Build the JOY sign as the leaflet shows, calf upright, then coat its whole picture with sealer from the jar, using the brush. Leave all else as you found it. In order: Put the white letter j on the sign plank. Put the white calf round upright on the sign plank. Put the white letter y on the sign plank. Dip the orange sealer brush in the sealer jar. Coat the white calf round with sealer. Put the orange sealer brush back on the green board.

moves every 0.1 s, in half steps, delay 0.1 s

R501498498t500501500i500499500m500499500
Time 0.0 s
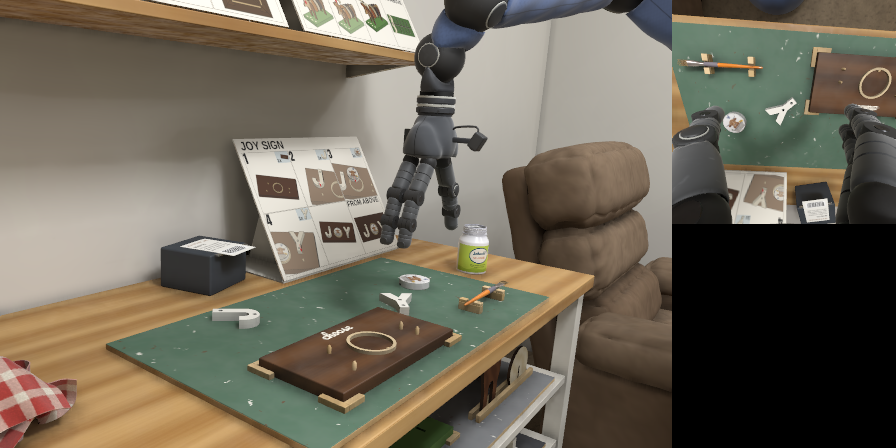C512 R541546481500600500438500421152t500408677i515590678m485590678e634436534

R501496498t500509500i500491500m500491500
R501494496t500512500i500488500m500488500
R501492496t500511499i500489499m500489499
Rt500508499i500490499m500490499
Rt500506500i500489500m500489500
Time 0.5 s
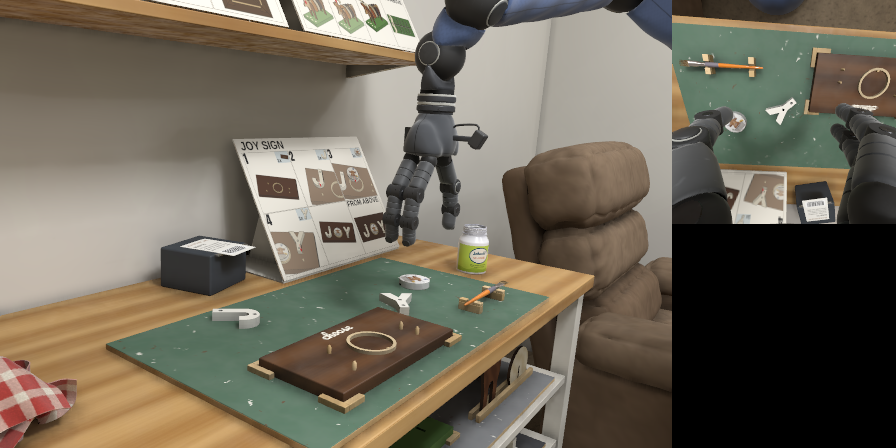C512 R541545481500600500438500421133t500421677i515577678m485577678e634436534

Rt500506500i500488500m500488500
Rt500506500i500488500m500488500
Rt500507500i500488500m500488500
Rt500508500i500489500m500489500
R500496494t500509500i500495500m500495500
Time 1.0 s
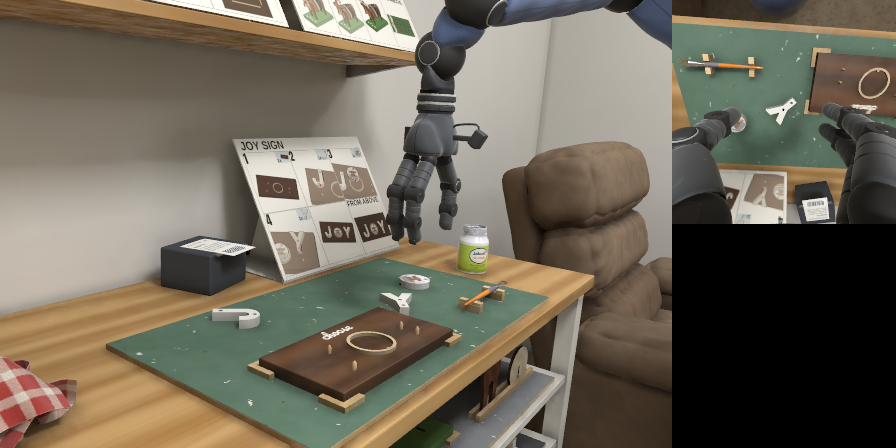C512 R541545481500600500438500421105t500431677i515559678m485559678e635436534

Rt500509500i500496500m500496500
Rt500509500
Rt500500501i500497500m500497500
Rt500509500i500489500m500489500
Rt500503500i500499500m500499500
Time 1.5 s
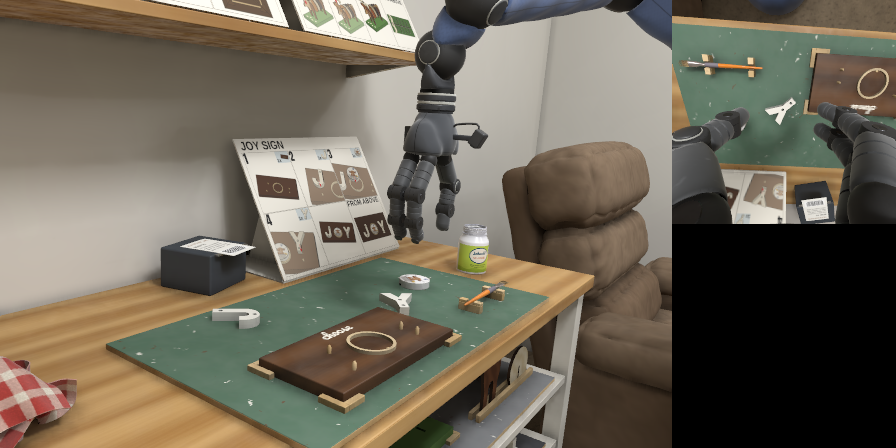C512 R541545481500600500438500421089t500441677i515553678m485553678e634436534

Rt500503499
Rt500500499 B500506500
B500518500
B500531499
B500542499
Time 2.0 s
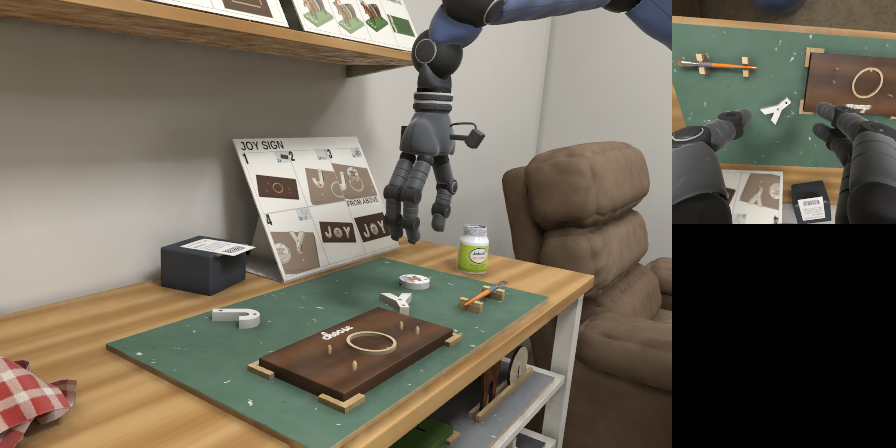C512 R538545477499600500438499421083t500446676i515552678m485552678e632436531

B499552500
B499557500
B500558499
B500555499
B499548500
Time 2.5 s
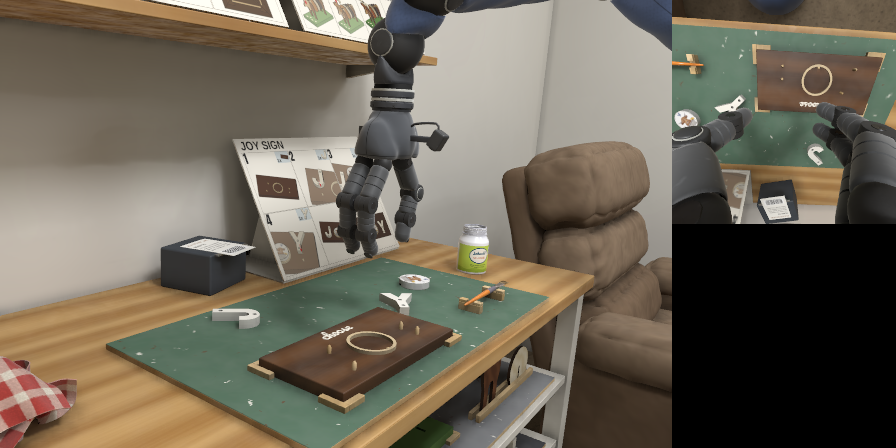C512 R519545453500600500438500422083t500446676i515552678m485552678e615436509

B499538500
B500526500
hold
hold
hold
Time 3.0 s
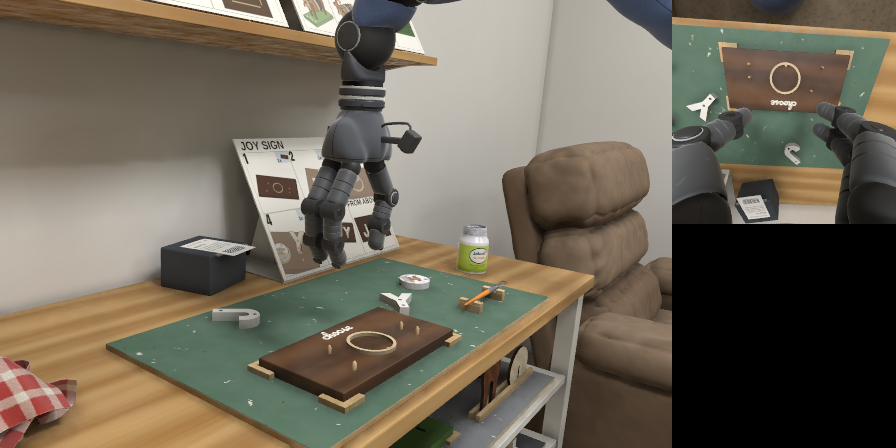C512 R510545442500600500438500422083t500446676i515552678m485552678e604436495

hold
hold
R495500496500490500500t500504500i500497500m500497500
R491504502500476500500t500512500i500488500m500488500
R483508508500458500500t500512500i500488500m500488500
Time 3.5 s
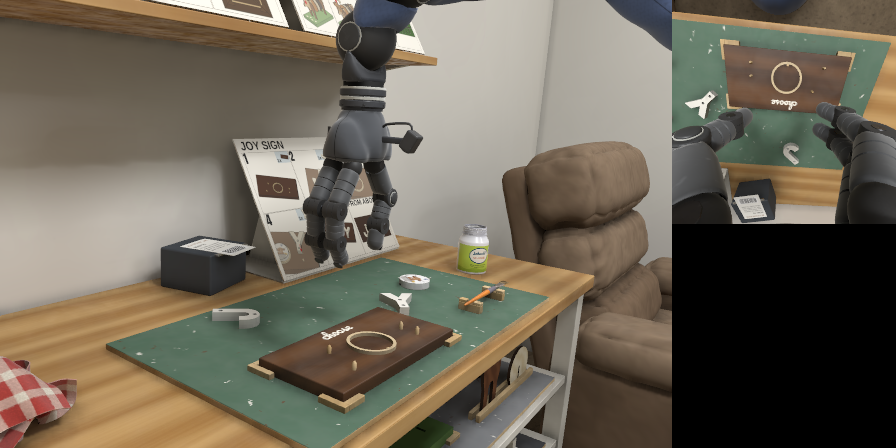C512 R510546443500600500443500418080t500448676i515551678m485551678e604436495

R474510509500440500500t500512500i500488500m500488500
R468514512500426500500t500501500i500499500m500499500e482492474
R467516515500416500500t500508499i500494499m500494499e482488470
R465514515500412500500t500504500i500495500m500495500e480490469
R464516517500412500500i500495500m500495500e478492469
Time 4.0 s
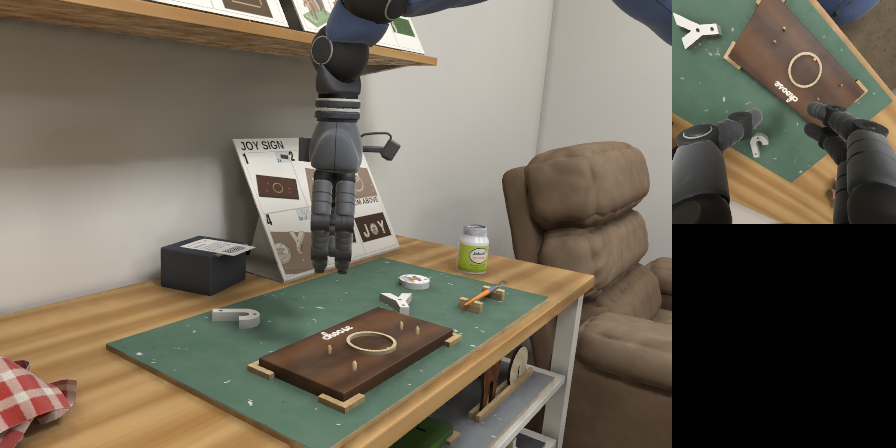C512 R502550446501600499506499400054t500462676i515538678m485538678e600434489

R464518517499412502500i500499500m500499500e476492466
R464516517499410502500t500511498i500492499m500492499e475490462
R465514515499408502500t500501500i500499500m500499500
R463516514502408501500t500507499i500493499m500493499
R462518518502406501500t500496502i500502501m500502501
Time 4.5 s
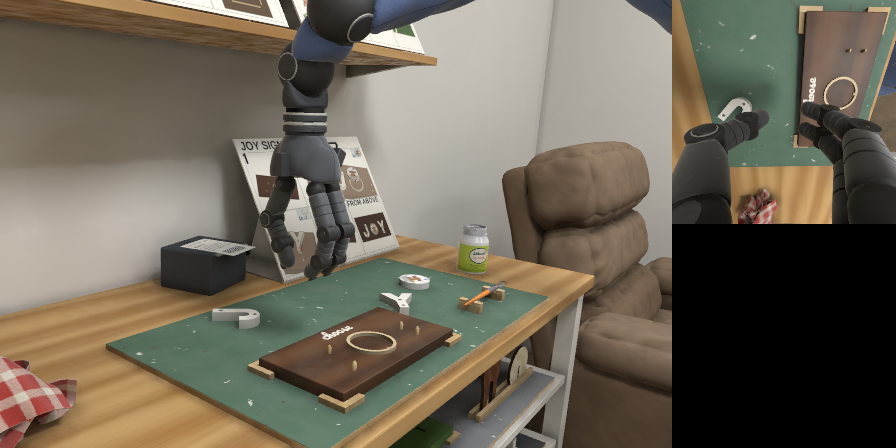C512 R492555451502600499581498441041t500468675i515532677m485532677e594430478

R462518516499408502500t500497501e472496453
R464516517499406502500e472496451
R464514517501408502500e470500452
R465516515501408502500
R465516515501408502500
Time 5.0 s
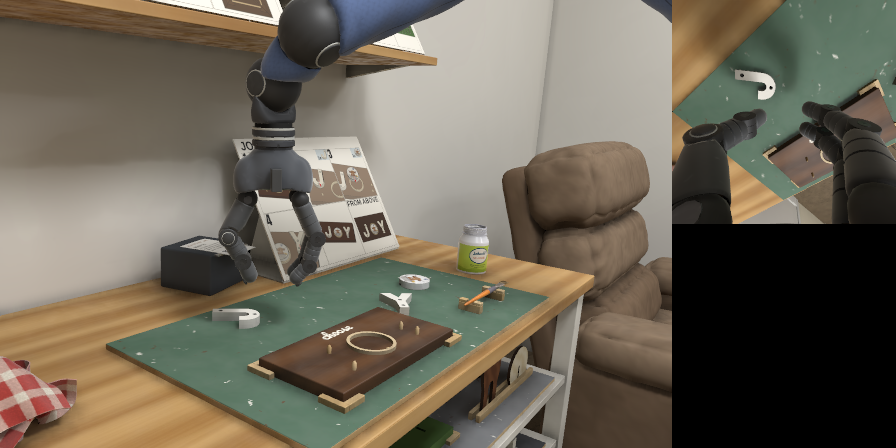C512 R481561456502600501596498527045t500465677i515533678m485533678e586428463

R464518517500408500500
R462516518500408500500
R465516515499410502500
R467516514501414502500
R469516514501420502500
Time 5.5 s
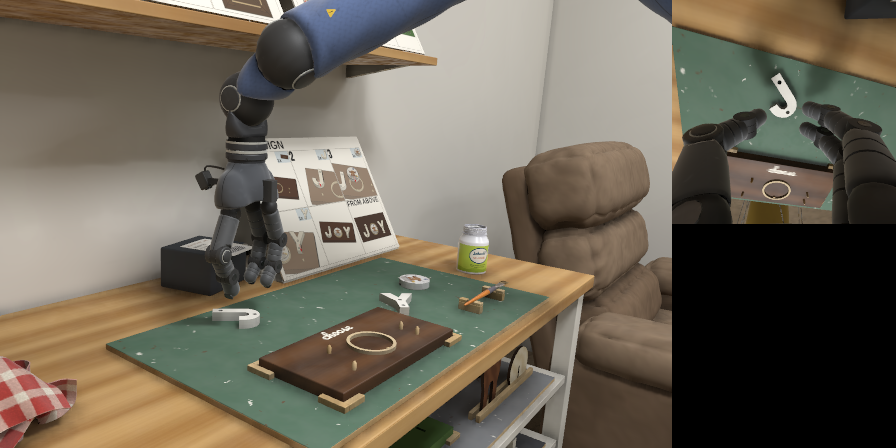C512 R470567461500600502540498592045t500465677i515533678m485533678e579431452

R471516513499428502500
R476510510499444502500e482534520
R486506504501462502500e486528521
R494500500502480501500e492520514
R499498498500494500500
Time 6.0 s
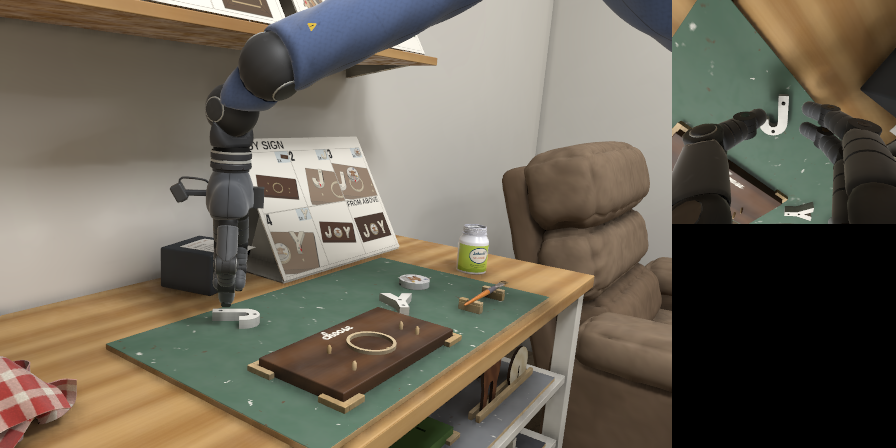C512 R464570464498600502487498599045t500465677i515533678m485533678e575438455

hold
hold
Rt500501500i500499500m500499500
R501504498t500505500i500494500m500494500
R501514496499500498500e488526511
R501524496t500505500i500494500m500494500e485538523
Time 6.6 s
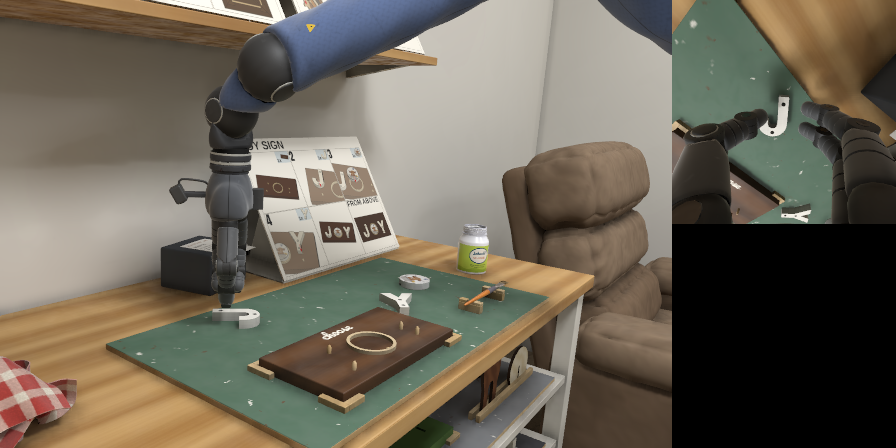C512 R464571464499600501486498599039t500468677i515530678m485530678e574439456

R501530498t500505500i500494500m500494500e484540527
R502528499t500505500i500494500m500494500e486536521
R501518498500502500500t500505500i500494500m500494500e489528516
R501508496t500505500i500494500m500494500e492520508
Rt500505500i500494500m500494500
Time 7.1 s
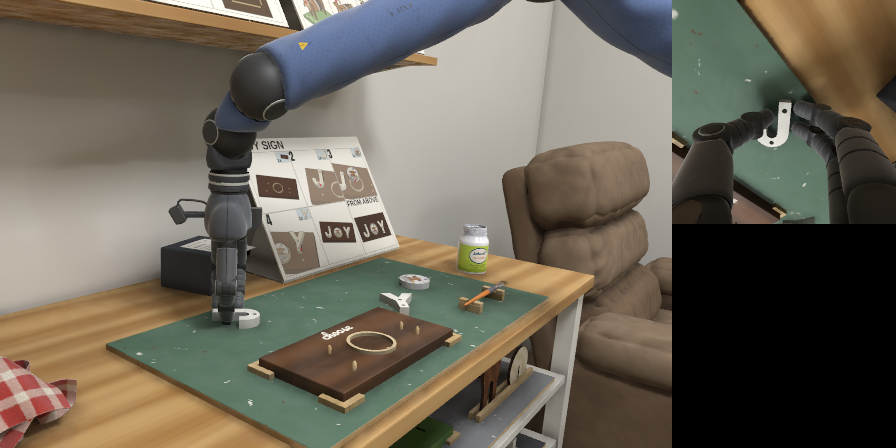C512 R464578464500600500487500599023t500476676i515521678m485521678e572446462

Rt500505500i500494500m500494500
R501498498t500505500i500494500m500494500
Rt500502500i500494499m500494499
Rt500503499i500497499m500497499
Rt500508497i500494497m500494497
Rt500513495i500491496m500491496
R501492498t500514494i500490495m500490495
R501482496t500514494i500489496m500489496e498508508
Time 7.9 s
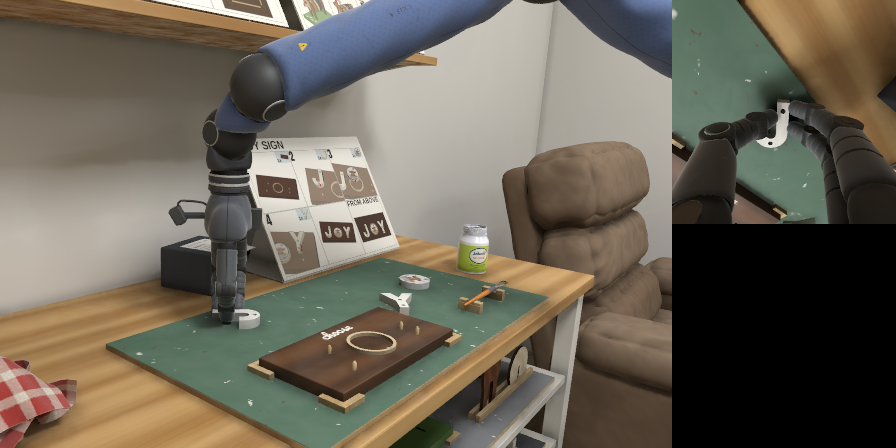C512 R464579464500600500487499599011t500481677i515515678m485515678e572447462

R507468491500502500500e504504516
R515460485500508500500e512500522
R532456469500518500500t500513495e521492529
R549458452500526500500e528482527
R564468437501536498500
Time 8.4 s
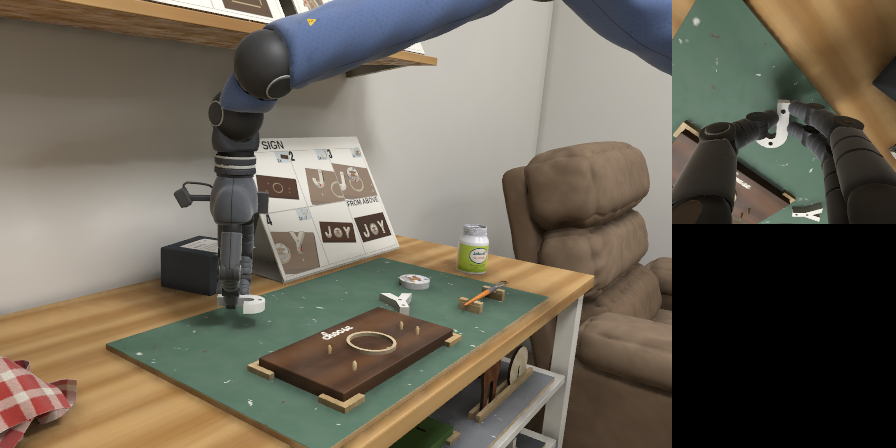C512 R468571461499600500494500600011t500482676i515515678m485515678e576444468

R578482424499544498500
R583492420499546498500
R586498418499548498500
R584504418499548498500
R576508422499544498500e514506525
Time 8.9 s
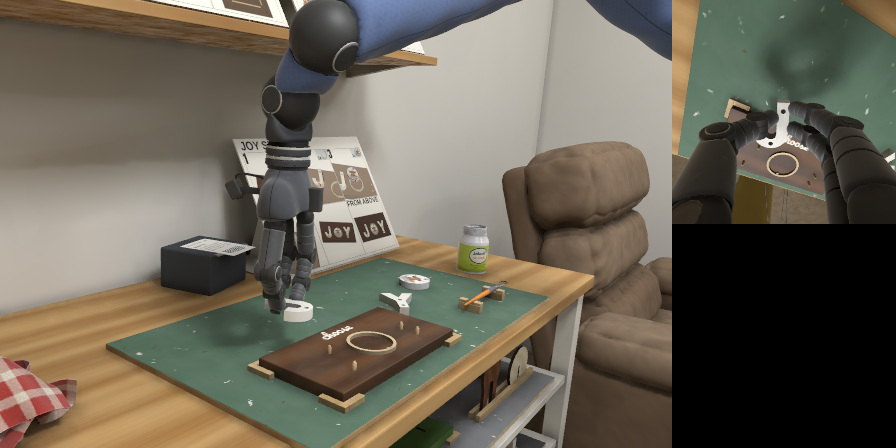C512 R489565441499600501534500594011t500481676i515515678m485515678e587439478

R564510435499536498500
R547512451499526498500
R530512469499516498500
R515508483499508498500
R507502491
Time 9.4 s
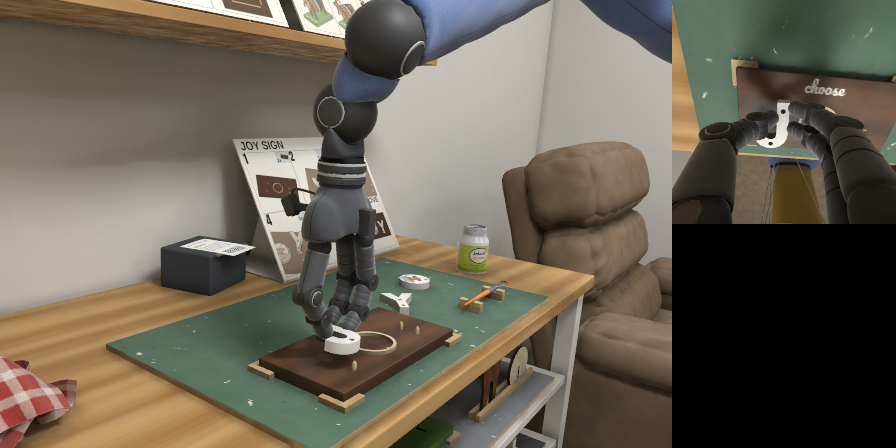C512 R505568427499600501560500580011t500481676i515515678m485515678e590440483

hold
hold
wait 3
R499500496
hold
hold
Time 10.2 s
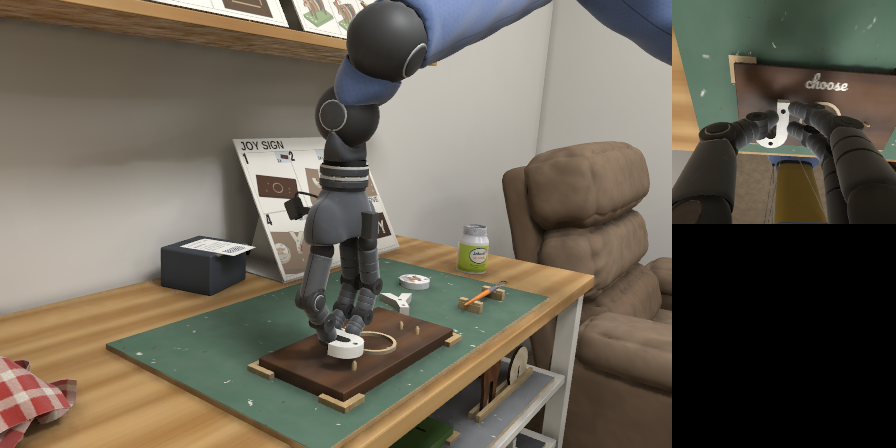C512 R505569426500600500561500579011t500481676i515515678m485515678e589441484

hold
R502502499502502499500
R503506497505504497500
R501508496
R501508498
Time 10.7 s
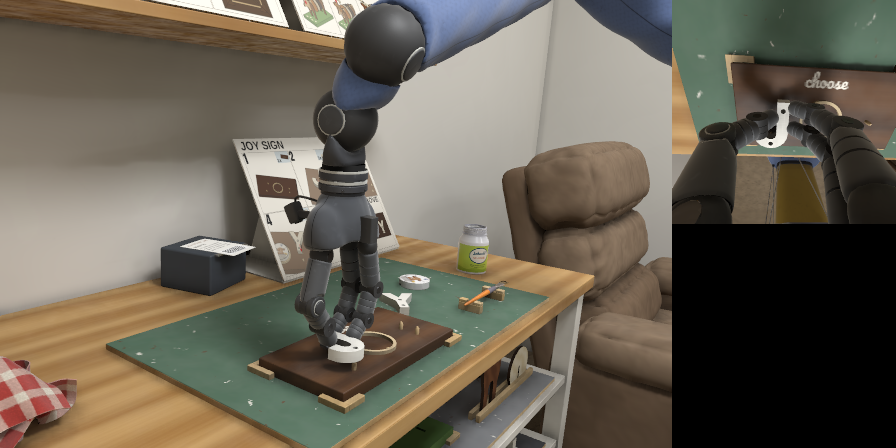C512 R506570426501600502562498578011t500481676i515515678m485515678e588441482

R501508498
R501510498
R501510498
R501508498
hold
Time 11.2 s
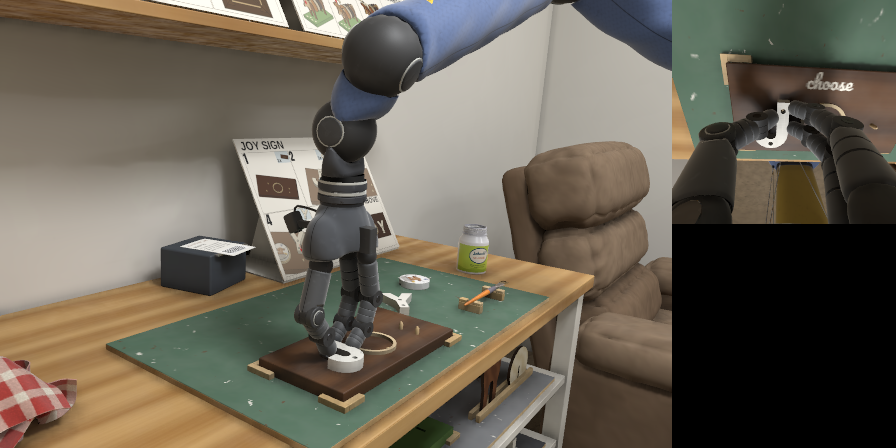C512 R506573426501600502562498578011t500481676i515515678m485515678e587443482

R501500498
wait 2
Rt500507498i500495498m500494498
Rt500499500i500499500m500499500
Rt500498500i500501500m500501500
Rt500497500i500503500m500503500
Rt500497500i500504500m500504500
Rt500492501i500510500m500510500
Rt500481501i500517500m500517500
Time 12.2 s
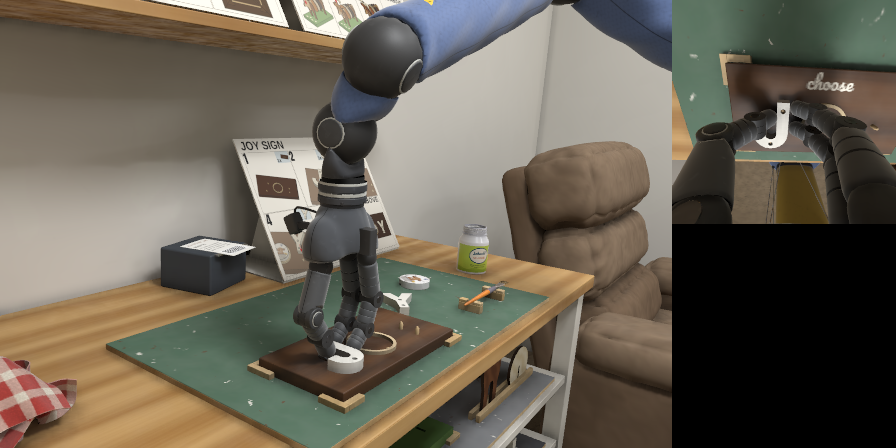C512 R506574426501600502562498578017t500479676i515518678m485518678e587443483

Rt500469500i500523500m500520500
Rt500462498i500526500m500535500
Rt500470497i500522500m500539499
Rt500493500i500522500m500539499
Rt500506501i500522500m500519499
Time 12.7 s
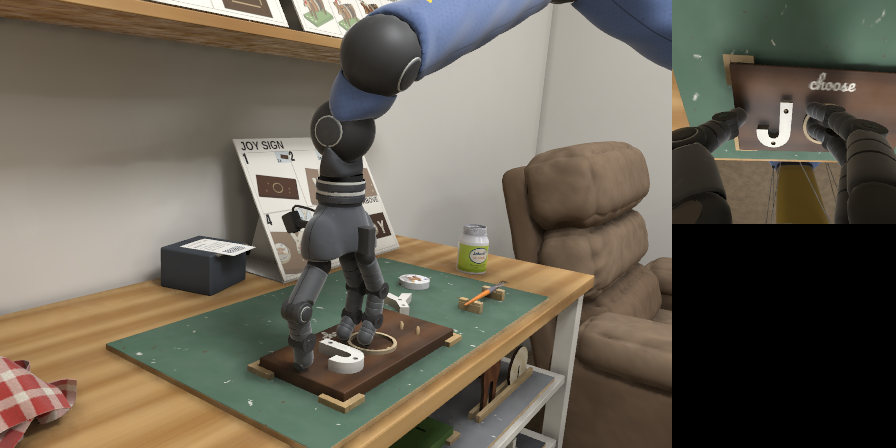C512 R505573425501600502562498578086t500437675i515538677m485553677e586443482

Rt500509502i500525500m500497501
Ri500527500m500489502
Ri500529500
Rt500501500i500525500m500494501
R501500498m500497500
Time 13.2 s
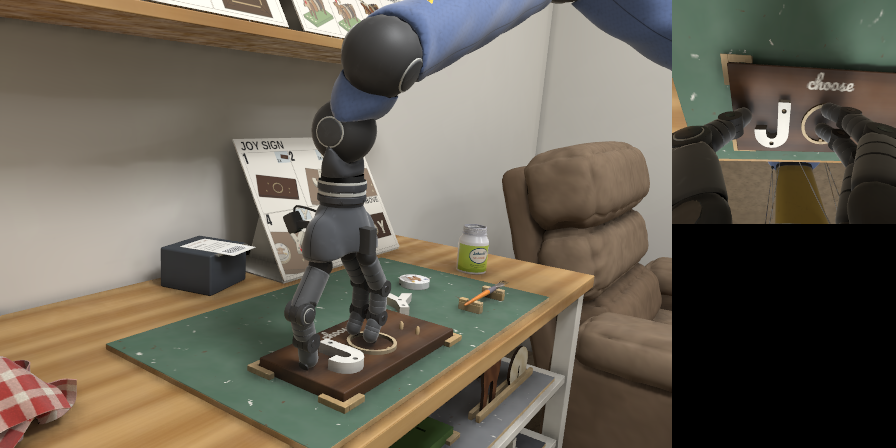C512 R506573426501600503562497578090t500445677i515562677m485555678e586443482

R501492498i500505501
R501480502500506500500t500504500i500495502m500497500
R506468510500512500500t500510500i500485502m500494500
R512466524500526500500t500499500i500495501m500501500
R521470543500546500500i500491500m500502500e535498539
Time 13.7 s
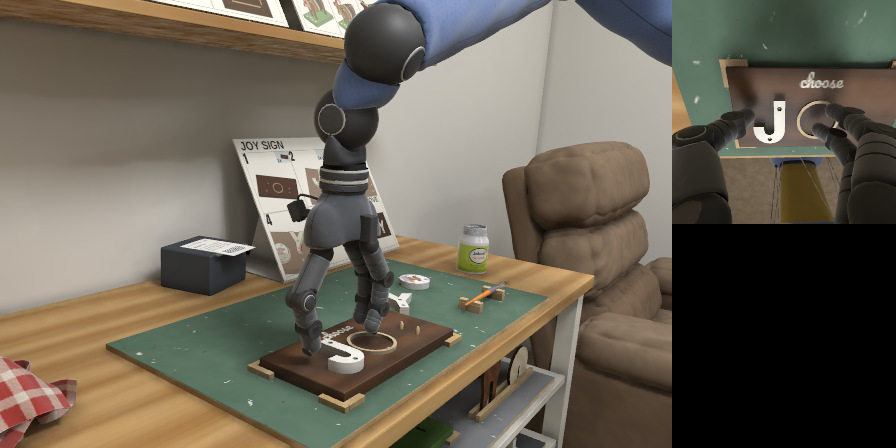C512 R506569428501600502568497574081t500452677i515561678m485549678e589441483

R530480564500568500500i500496500e544508558
R537488583500586500500t500498500e553522575
R540494592500594500500i500495500e559530579
R542496595500596500500t500503500i500498500m500498500e562530576
R542496593502598501500t500508500i500495500m500494500e563530572
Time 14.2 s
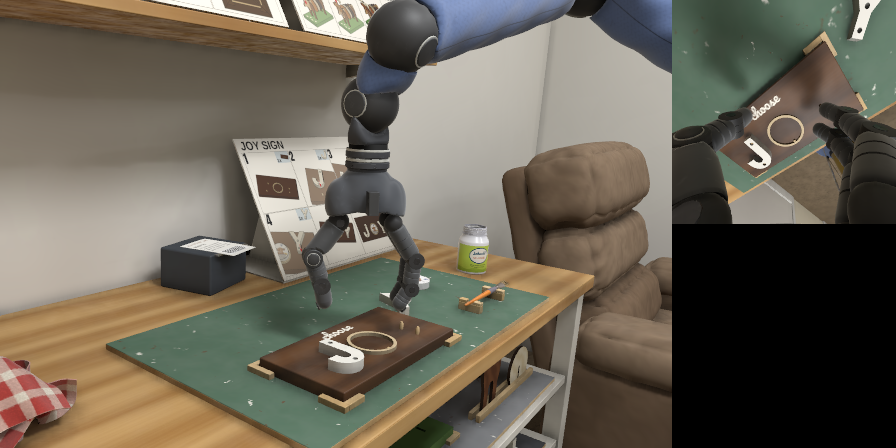C512 R515565450501600500600499507085t500446677i515555678m485552678e602444500

R541498591502596501500t500499500i500498500m500501500e561530565
R540498592502594501500t500497500e564506545
R542496595502596499500e566496537
R542494593501598498500e565512543
R542498595500598500500e566526548
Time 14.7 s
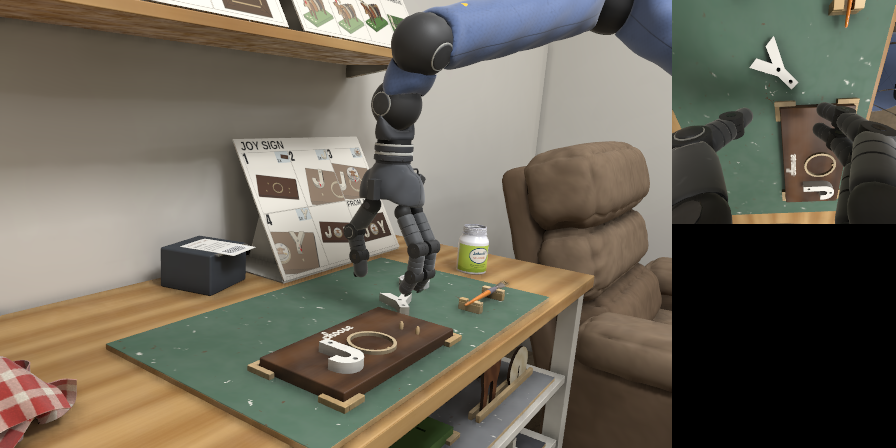C512 R527565477500600499565499424083t500447677i515553678m485552678e621448517

R543500597502598501500e565506533
R543496597502598499500e560498523
R540496592502596499500e556514528
R541504591502594499500e553530534
R537512581502584499500e545532531
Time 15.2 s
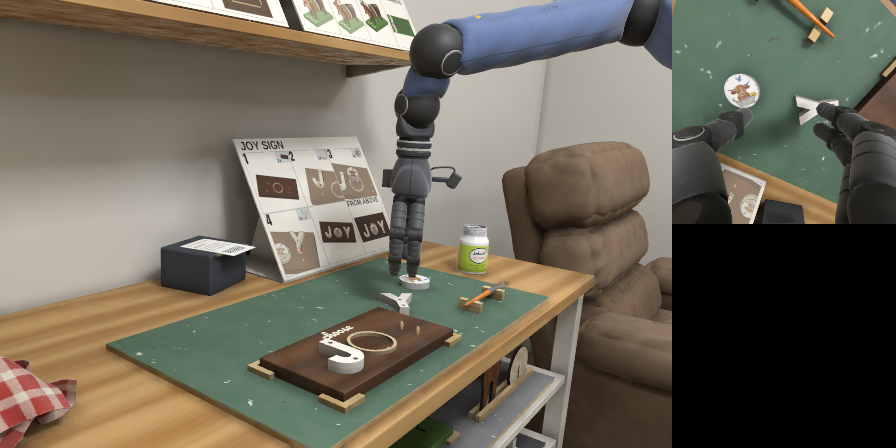C512 R538565505500600500475500403084t500446677i515553678m485553678e639451527

R529516566502568501500e534530526
R520514547502550501500
R513510529502532499500
R506506514502518499500
hold
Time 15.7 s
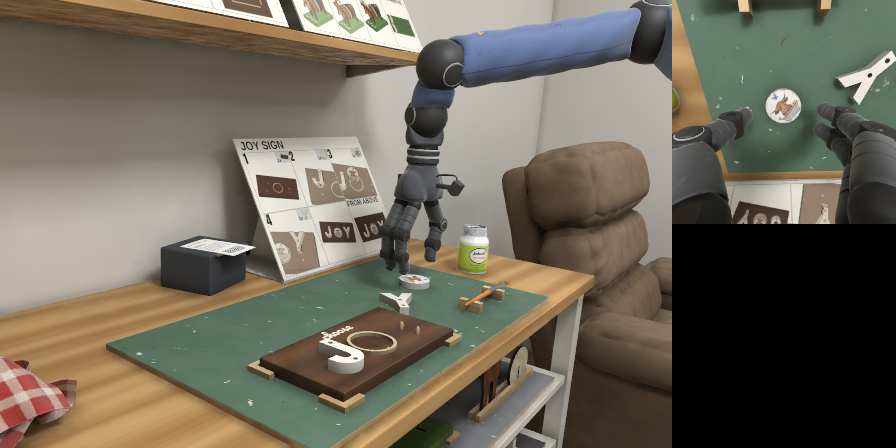C512 R544570520500600500430500428084t500446677i515553678m485553678e648458534

hold
R501496498
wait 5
R502502494t500505500i500495500m500495500
R502512492498498499500
R504522495t500505500i500495500m500495500
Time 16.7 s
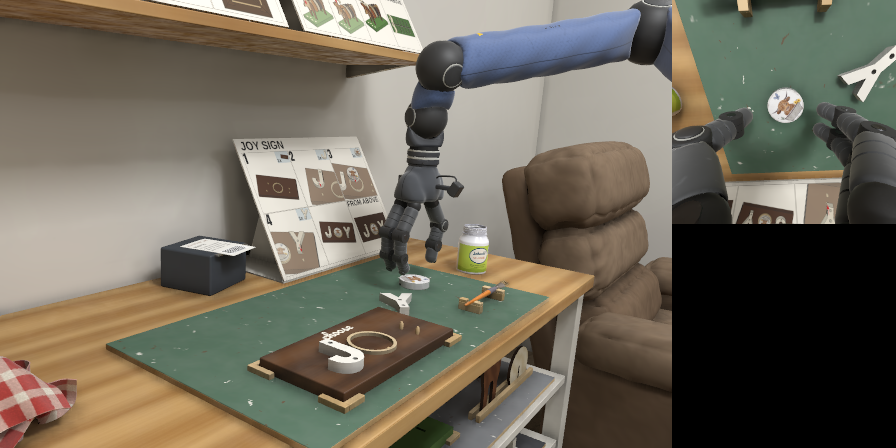C512 R544570520500600501430501429082t500447677i515552678m485552678e649459534

R503528497t500505500i500495500m500495500
R501526496t500505500i500495500m500495500
R501520496t500505500i500495500m500495500
R501510496t500505500i500495500m500495500
Rt500505500i500495500m500495500
